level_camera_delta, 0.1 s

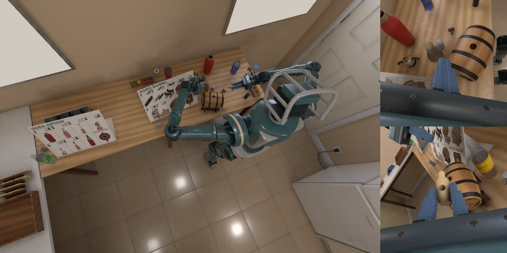R 380 1110 643, -90 41 -15, 8 49 87, 23. L 166 1109 635, 56 71 42, 27 32 -91, 0. Base. Camera 1380, 7 95 29, 100 -7 0

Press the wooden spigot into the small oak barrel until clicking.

R526542477513498498477 L493550490483478495500 B500500500
